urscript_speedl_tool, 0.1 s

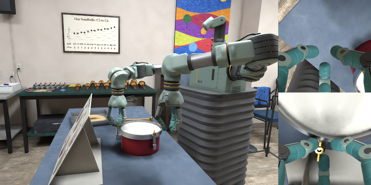R -102 332 935, 0 100 0, -22 0 -97, 21, tips 0 -19 147, 16 10 146, -17 8 146. L 124 266 714, 0 100 0, -100 0 -3, 21, tips 0 19 147, 16 -9 146, -17 -9 147. Base. Camera 462, 0 18 98, 100 -2 0

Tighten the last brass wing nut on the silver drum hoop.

speedl(in_tool([-0.001, -0.003, -0.065, 0.01, -0.01, -2.16]), a=5) # right
rq_move(217) # right
set_thumb([0.000, 0.000, 0.000]) # right
set_index([0.000, 0.000, 0.000]) # right
set_middle([0.000, 0.000, 0.000]) # right
speedl(in_tool([0.000, 0.000, 0.000, 0.00, 0.00, 0.00]), a=5) # left
rq_move(216) # left
set_thumb([0.000, 0.000, 0.000]) # left
set_index([0.000, 0.000, 0.000]) # left
set_middle([0.000, 0.000, 0.000]) # left
set_base([0.000, 0.000, 0.00])
